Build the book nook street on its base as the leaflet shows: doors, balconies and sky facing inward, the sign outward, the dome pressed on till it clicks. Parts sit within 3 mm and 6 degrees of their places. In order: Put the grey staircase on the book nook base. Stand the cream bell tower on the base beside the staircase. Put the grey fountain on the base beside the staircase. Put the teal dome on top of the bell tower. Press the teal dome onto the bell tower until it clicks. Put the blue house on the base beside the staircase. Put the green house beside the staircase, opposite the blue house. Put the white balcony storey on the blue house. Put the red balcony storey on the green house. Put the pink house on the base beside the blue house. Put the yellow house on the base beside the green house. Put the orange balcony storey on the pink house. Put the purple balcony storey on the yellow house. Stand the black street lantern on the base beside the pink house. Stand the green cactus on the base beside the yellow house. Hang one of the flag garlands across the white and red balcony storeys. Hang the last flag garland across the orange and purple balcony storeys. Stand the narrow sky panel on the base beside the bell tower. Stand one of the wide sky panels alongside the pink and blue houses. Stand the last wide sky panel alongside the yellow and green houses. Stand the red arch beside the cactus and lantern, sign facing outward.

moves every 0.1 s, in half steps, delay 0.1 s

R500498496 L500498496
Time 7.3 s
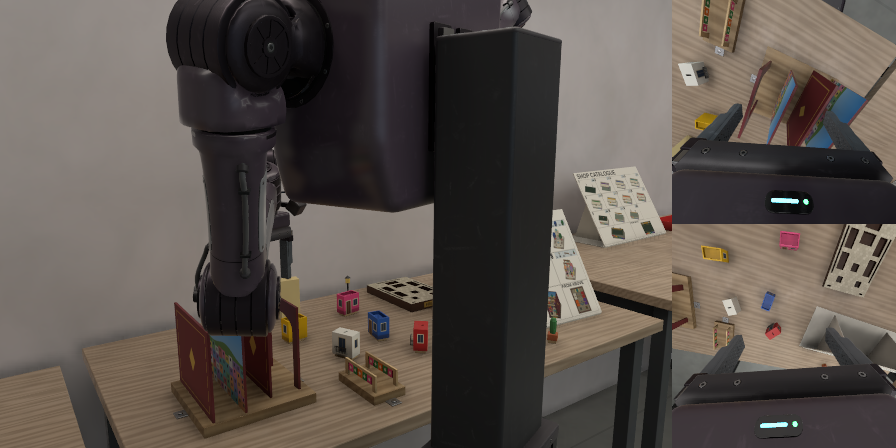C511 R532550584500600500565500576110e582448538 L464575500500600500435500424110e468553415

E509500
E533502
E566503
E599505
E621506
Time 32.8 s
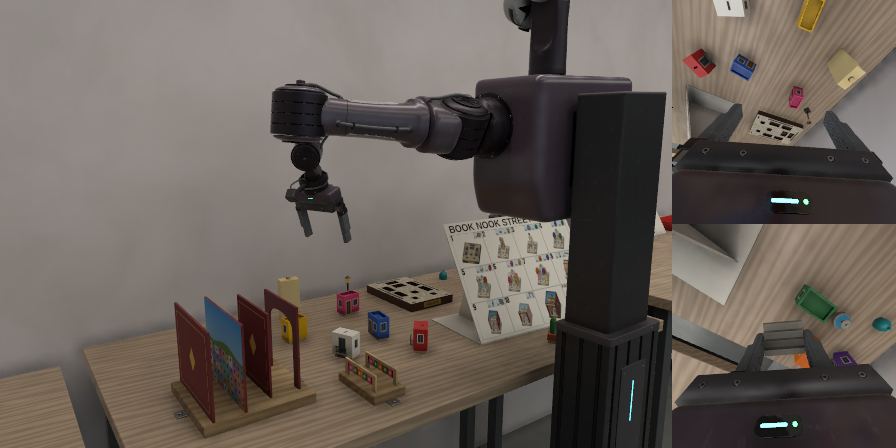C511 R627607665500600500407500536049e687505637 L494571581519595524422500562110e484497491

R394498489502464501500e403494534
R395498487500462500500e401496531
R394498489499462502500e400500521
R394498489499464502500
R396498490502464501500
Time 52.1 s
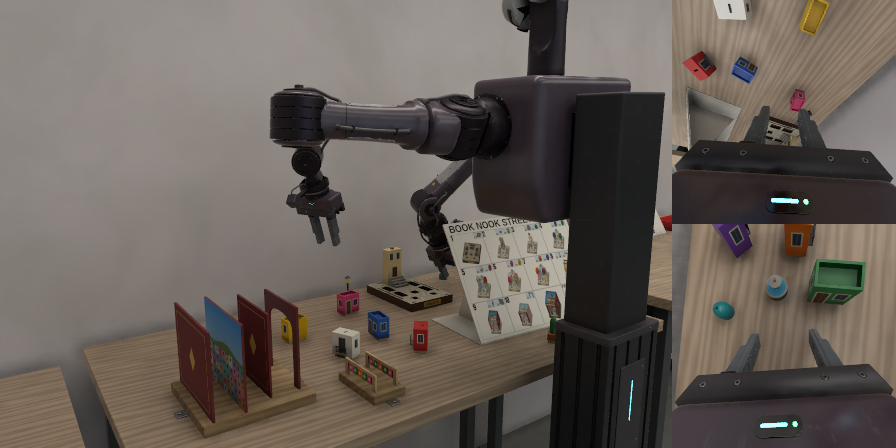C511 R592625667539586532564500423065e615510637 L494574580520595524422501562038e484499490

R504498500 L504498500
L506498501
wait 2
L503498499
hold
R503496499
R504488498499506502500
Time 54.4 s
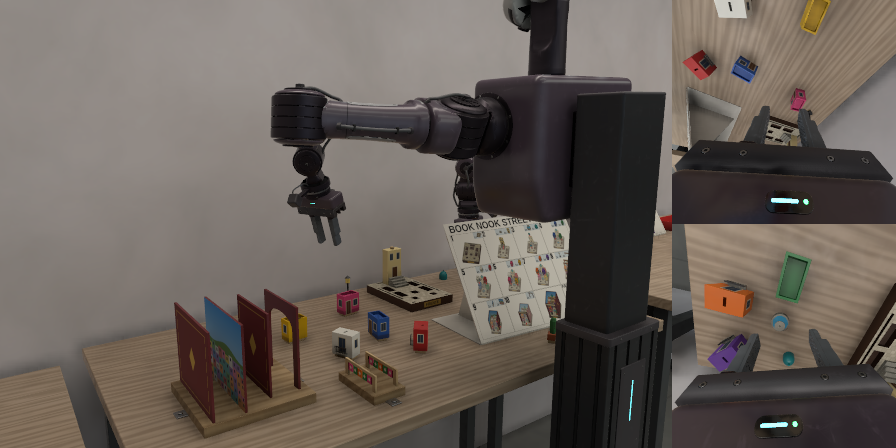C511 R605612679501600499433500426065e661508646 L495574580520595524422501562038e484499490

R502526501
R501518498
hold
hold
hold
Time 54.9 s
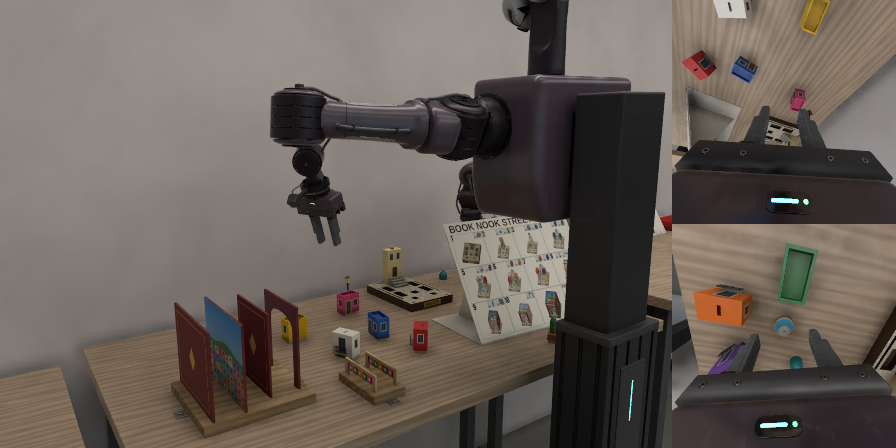C511 R606618680500600500429500429065e661511646 L495574580520595524422501562038e484499490

hold
R501520498500500500489
R500540500
R501544498
R501536498
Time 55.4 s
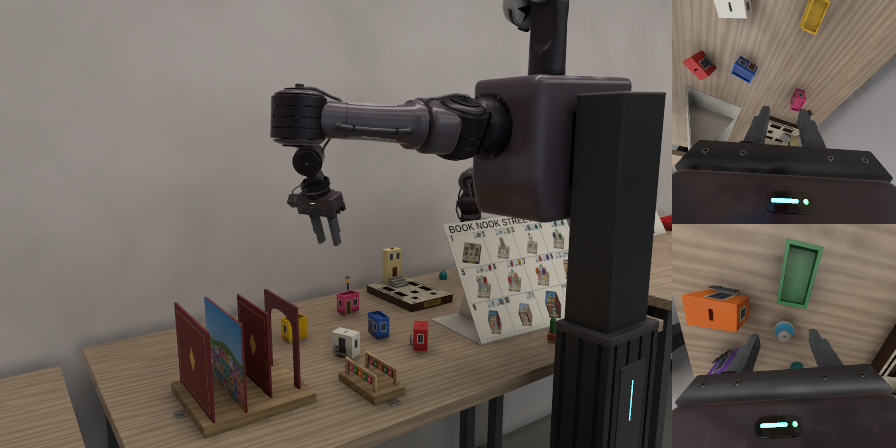C511 R606623681500600499429500429065e659514646 L495574580520595524422501562038e484499490

R504530498
R503522499503500499500
R501512498
hold
hold
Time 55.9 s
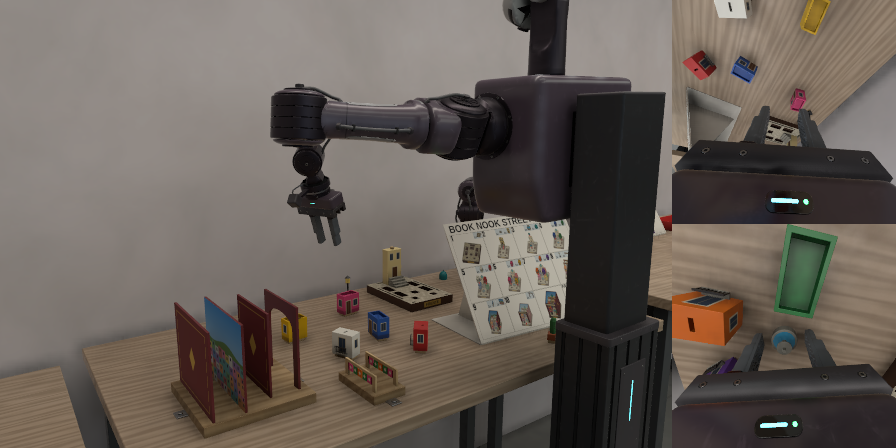C511 R606630681500600501429501429054e656518645 L495574580520595524422501562038e484499490

R503498499500500500460
R503498499500500500460
R501498498499500502460
R501498498499500502460
R504498498500500500465
hold
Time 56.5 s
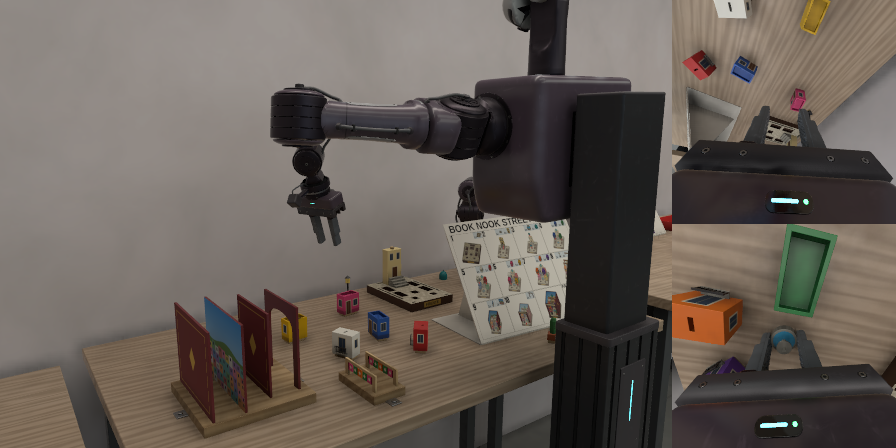C511 R606630681500600500429500429032e656518645 L495574580520595524422501562038e484499490

hold
hold
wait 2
R501488498
R499474497
R491462492500502500500
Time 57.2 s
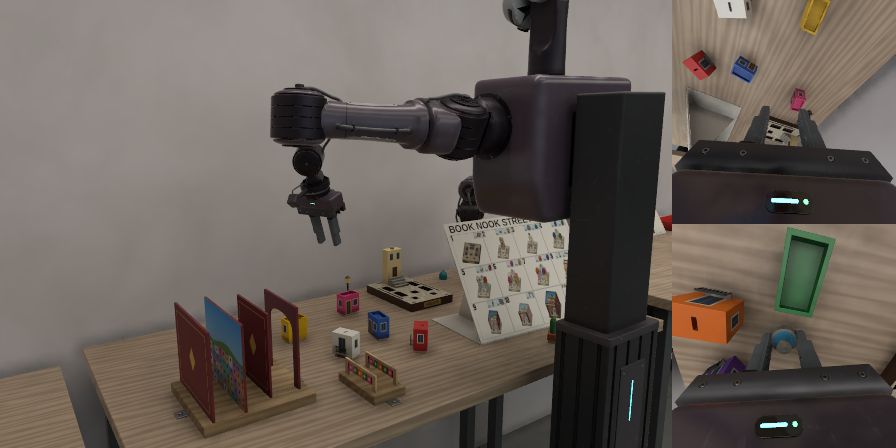C511 R606627681500600500429500429032e657516645 L495574580520595524422501562038e484499490

R481458481500504500500
R460464466500506500500
R442472450500508500500
R424480436500510500500
R416486431500512500500
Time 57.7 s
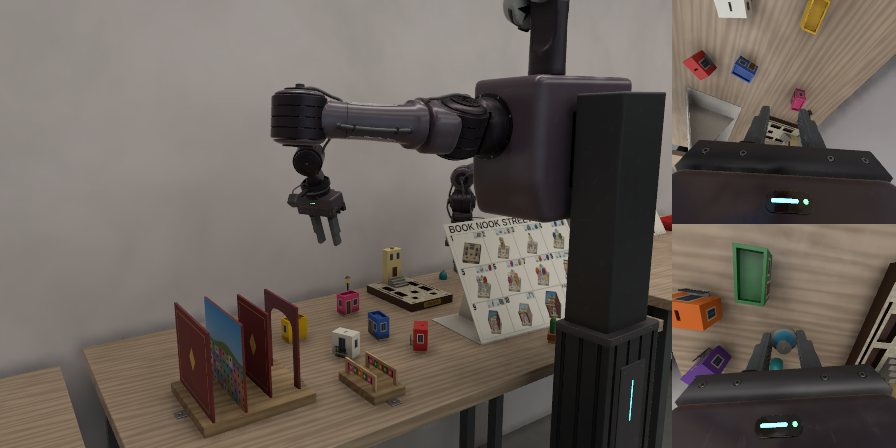C511 R595619672500600500425500433032e656514646 L495574580520595524422501562038e484499490

R413494427500512500500
R413498427500514500500
R413498427500514500500
R415498428500514500500
R423500434499510502500
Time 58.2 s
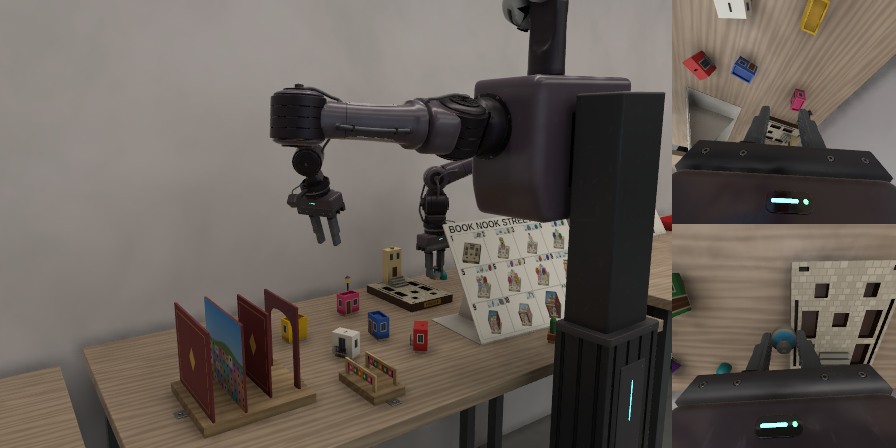C511 R570618652501600500418501443032e639517644 L495574580520595524422501562038e484499490

R433498445499508502500
R453502459
R469506471502504501500
R487510487
R498514496e485502493
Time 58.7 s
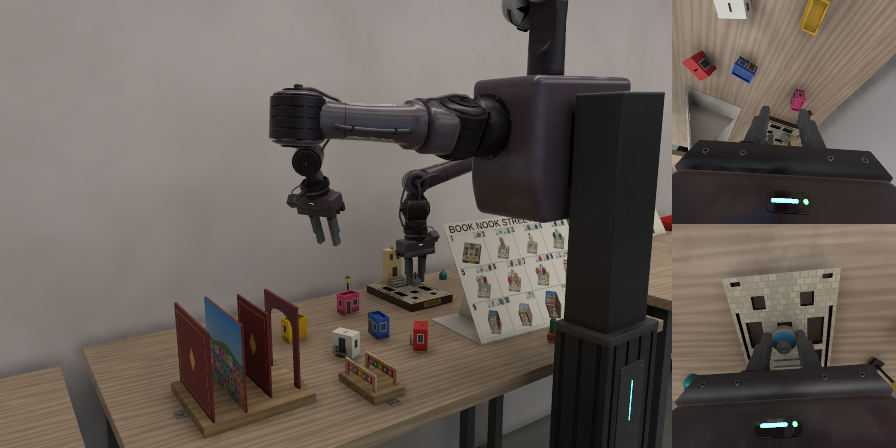C511 R556619641500600501414500449032e624521639 L495574580520595524422501562038e484499490

R503510499
R503502499
hold
hold
R504502500
R504506500500498500500
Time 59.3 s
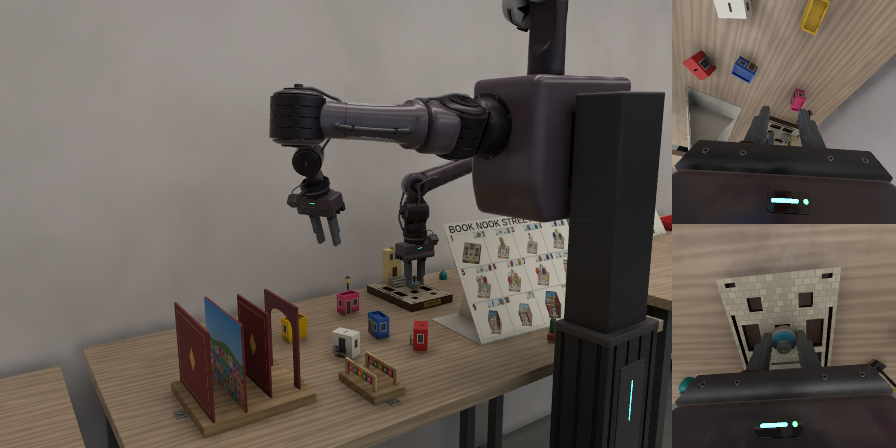C511 R556621641500600501414500449032e623521639 L495574580520595524422501562038e484499490

R504510500
R503512499
R503514499
R503514499
hold
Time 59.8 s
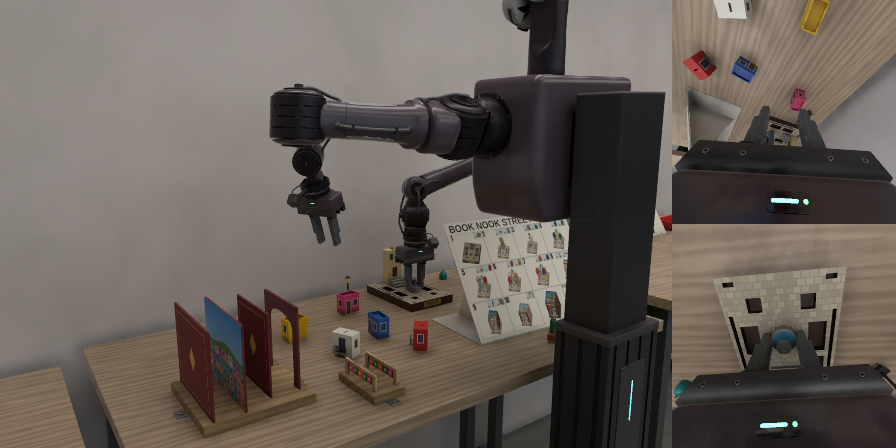C511 R556623641500600501415500448032e623522638 L495574580520595524422501562038e484499490

hold
hold
R503502499
R503490499
R503480499
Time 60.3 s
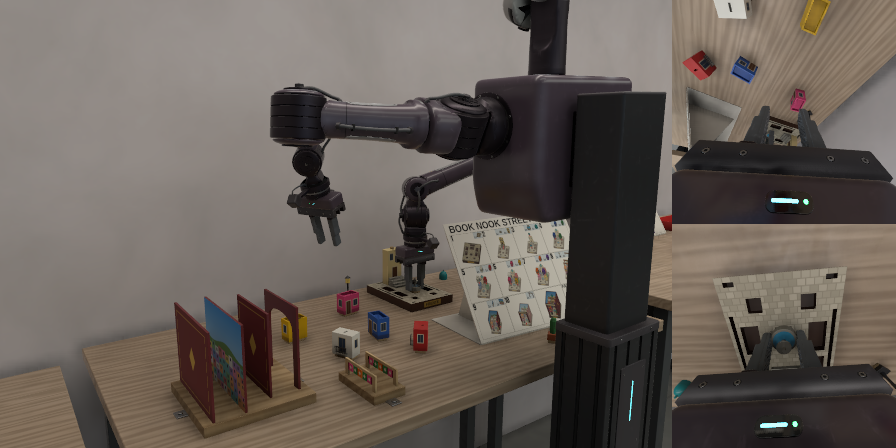C511 R556623641500600501415500448032e622522638 L495574580520595524422501562038e484499490

R506474499
R506482499
hold
R503504499
R501510498
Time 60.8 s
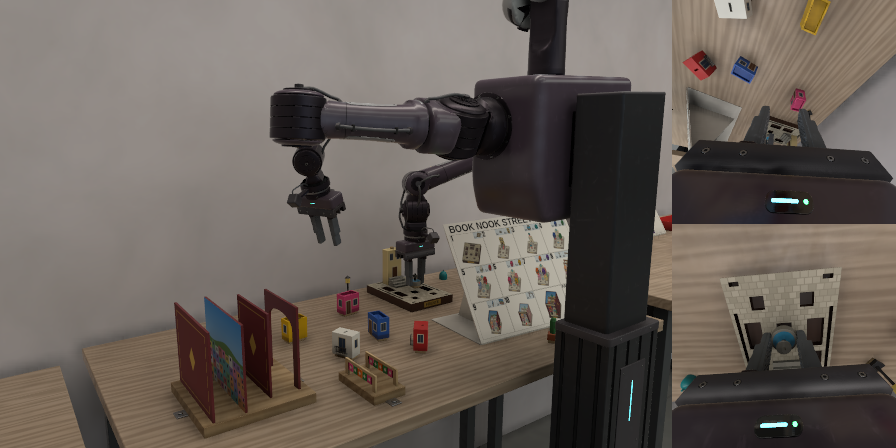C511 R556620641500600501415500448032e623521639 L495574580520595524422501562038e484499490

R501508498
R503502499
hold
hold
R502502497
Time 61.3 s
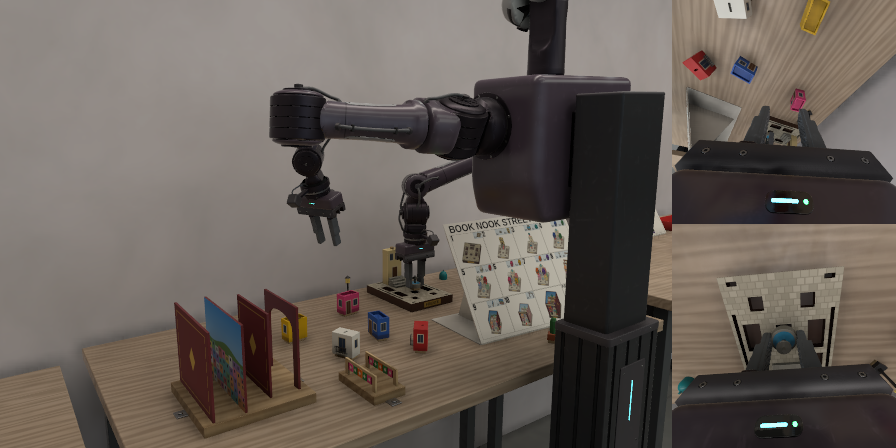C511 R556621641500600501415500448032e623521639 L495574580520595524422501562038e484499490

R502506497
R503508499500502500500
R503510499
R503514499
R503514499
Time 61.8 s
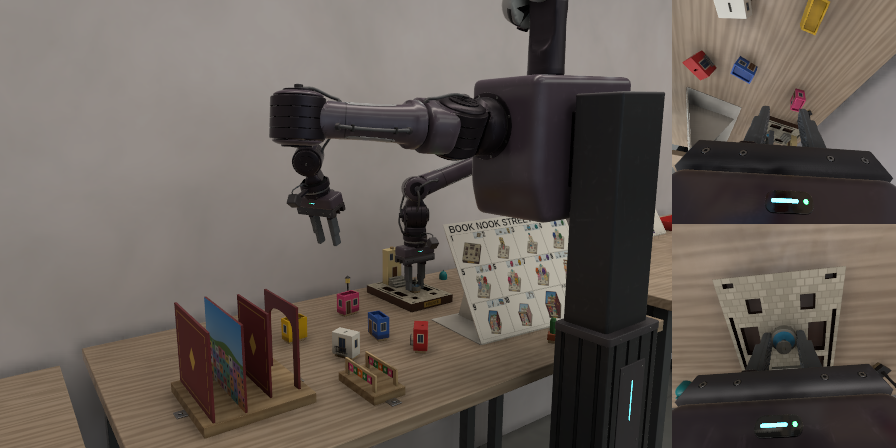C511 R556624641500600501414501449032e623522638 L495574580520595524422501562038e484499490

hold
R503514499
hold
hold
R504504498
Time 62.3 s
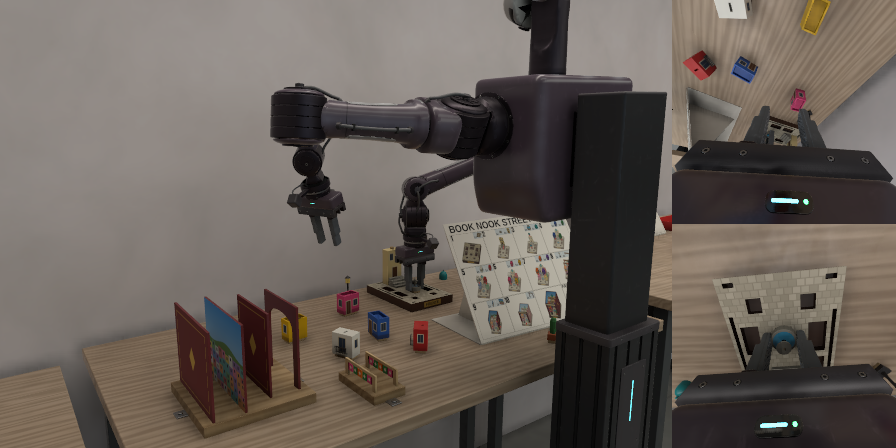C511 R556624641500600501414501448032e622523638 L495574580520595524422501562038e484499490

R504492498
R503482499
R503474499
R504482498
hold
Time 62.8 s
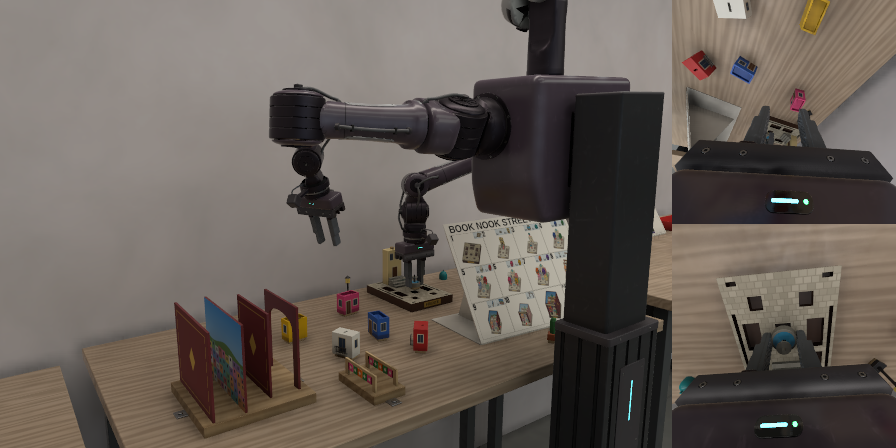C511 R556620641500600501414500449032e623521639 L495574580520595524422501562038e484499490

R503504499
R503510499
R503508499
R503502499
hold
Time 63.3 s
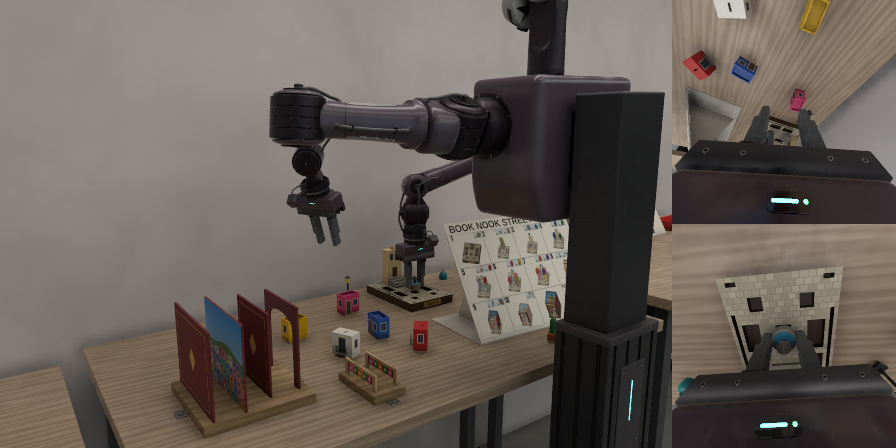C511 R556622641500600501414501449032e623522639 L495574580520595524422501562038e484499490

hold
R503494499501490503500
R503492499502480504500
R503496499
R503502499502496501500
hold
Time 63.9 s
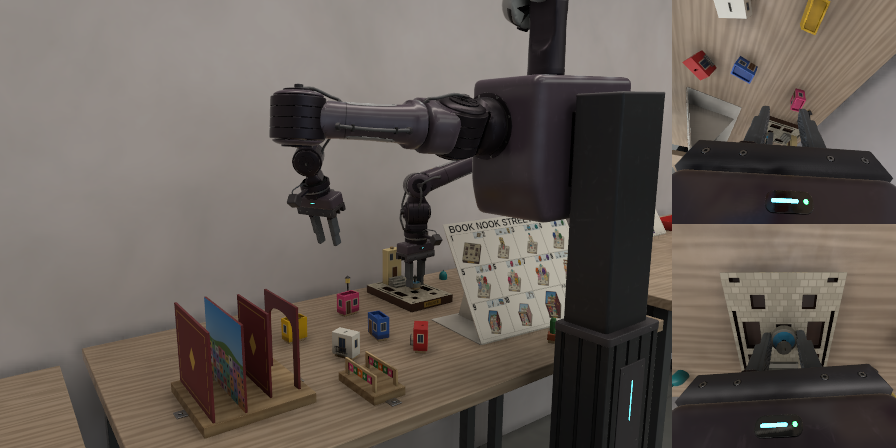C511 R556621641498600502419500441032e624521639 L495574580520595524422501562038e484499490

R503500499
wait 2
R504500500
R504504500
R504508500
R503510499
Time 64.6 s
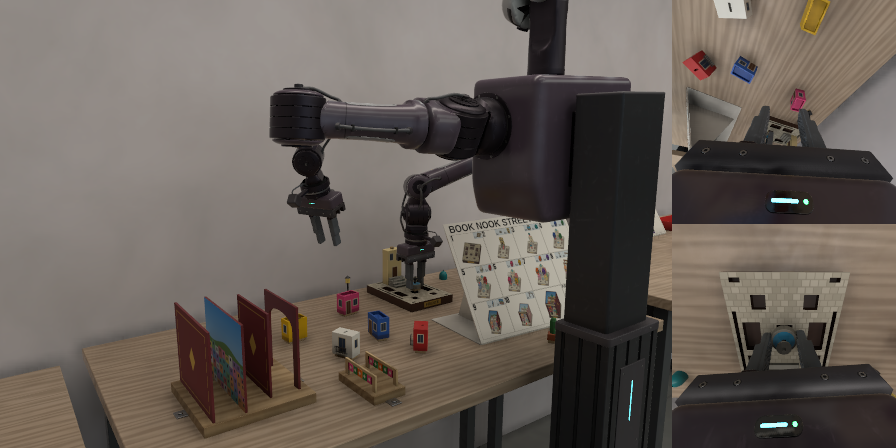C511 R556622641498600502419500441032e624521639 L495574580520595524422501562038e484499490

R503514499
R503514499
R503510499
hold
hold
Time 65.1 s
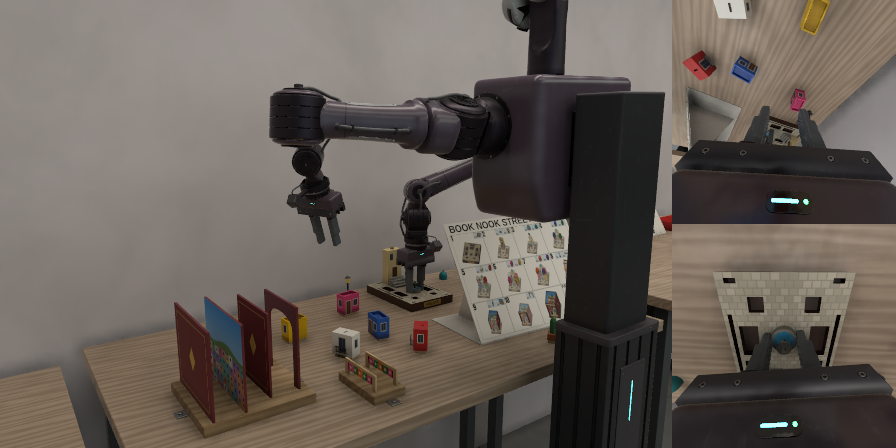C511 R556625641498600502419500441032e624523639 L495574580520595524422501562038e484499490

R503498499500500500512
hold
hold
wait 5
R503496499
R503486499
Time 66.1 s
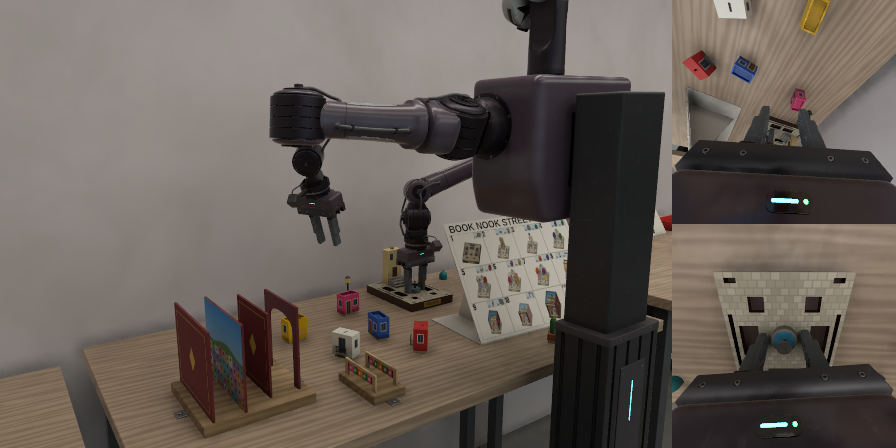C511 R556625641499600502419500441044e624523639 L495574580520595524422501562038e484499490

R503472499
R503458499
R504452500500500500515
R510454511500492500500
R519462526500482500500
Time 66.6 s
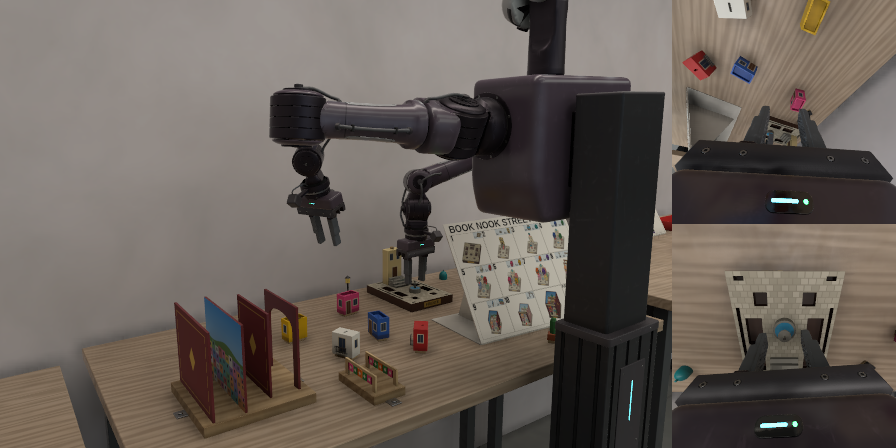C511 R556617641498600502419500441044e625519640 L495574580520595524422501562038e484499490

R532472548498464499500
R541482563498448499500
R544488570500436500500
R545492568500430500500
R544496565498428499500e510470504
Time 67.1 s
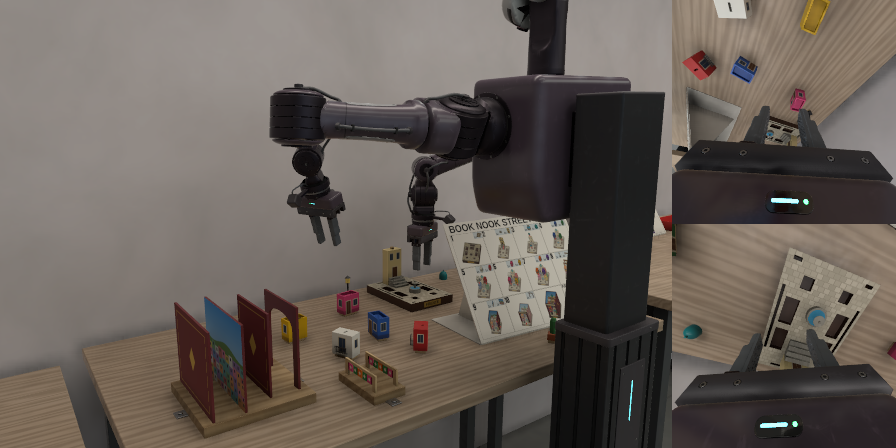C511 R564610655498600501448500415059e633511644 L495574580520595524422501562038e484499490

R541498563499426497500e500476500
R538498564500426500500e500484500 Le499496506
R541500563500426500500e499488502
R543500564502426501500e496484500
R544506565501426498500e492500497 Le496502507
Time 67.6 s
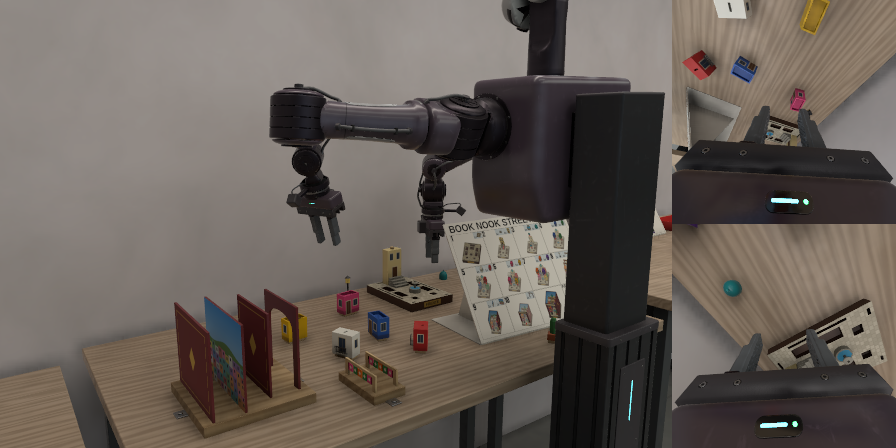C511 R575610673499600499515499401059e635505645 L495574580520595524422500562038e484499490

R543510567501430498500e486514496
R543518564500436500500
R535524554502446501500
R528536538503460499500
R516534519501478498500
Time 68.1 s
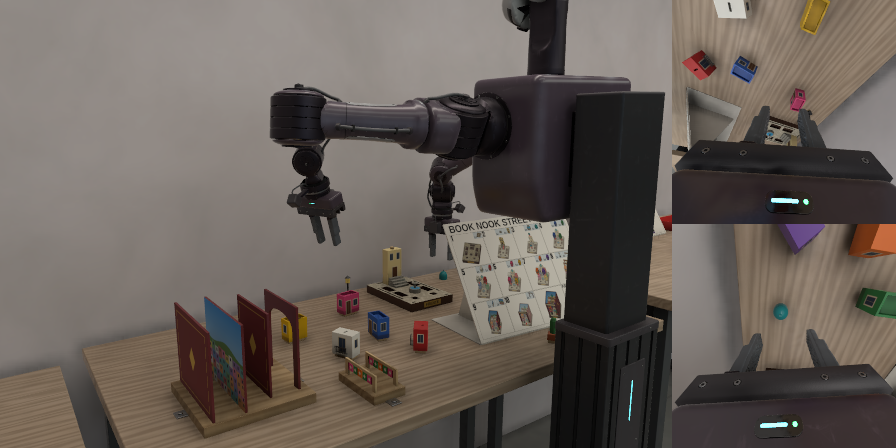C511 R585614690500600499570500428059e633507644 L495574580520595524422501562038e484499490

R507526504500492500500
R503512499
R502504497
hold
hold
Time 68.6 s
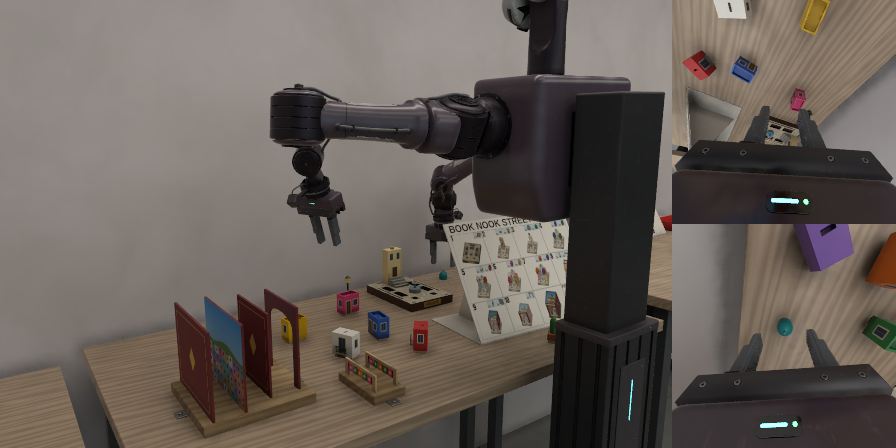C511 R587620693500600500577500436059e630511643 L495574580520595524422501562038e484499490

R503528499500500500488
R504554498
R503554495
R501534498
R504516498
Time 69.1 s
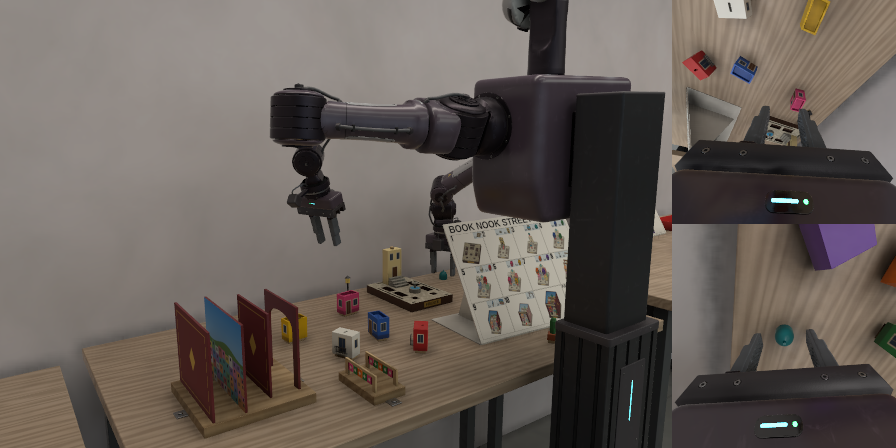C511 R587629693501600499577499436051e626519641 L495574580520595524422501562038e484499490

hold
R504498498
R504498498502502501460
R504498498500502500460
R504498498500500500467
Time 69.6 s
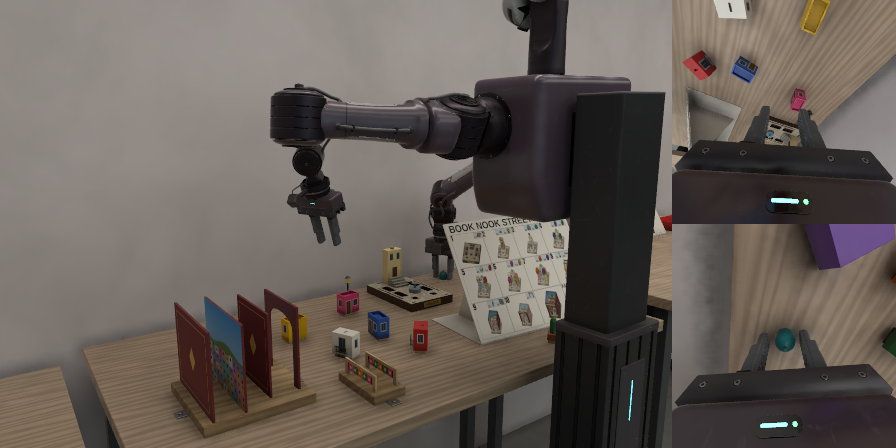C511 R587632693500600500577500436033e626521640 L495574580520595524422501562038e484499490

hold
R504498498
hold
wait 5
R505498496
hold
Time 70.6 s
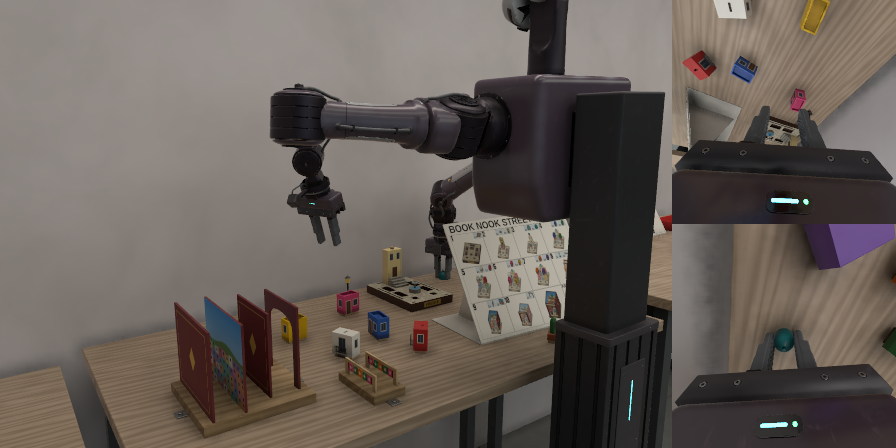C511 R587632693500600500577500436025e626521640 L495574580520595524422501562038e484499490

hold
hold
R504484498
R504466498
R502440497499502502500
R500420493499506502500
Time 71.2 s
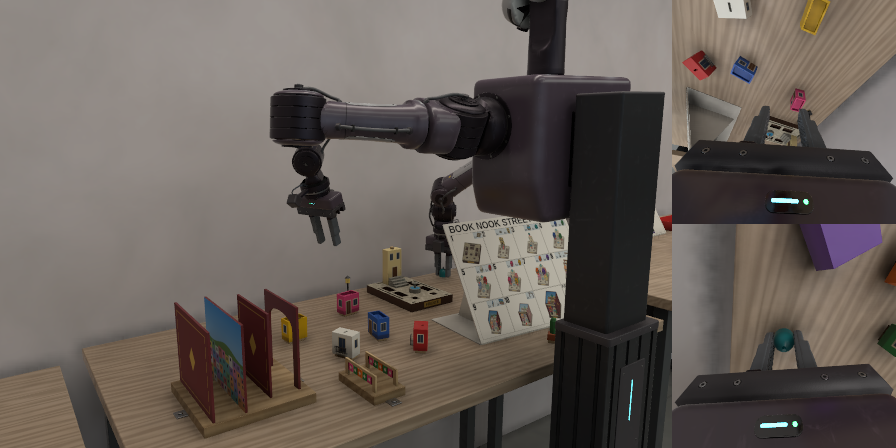C511 R587627693500600500576500436025e629514642 L495574580520595524422501562038e484499490

R495404490500510500500
R488400485498512499500
R477408481498512499500
R468420476500512500500
R458434469500512500500
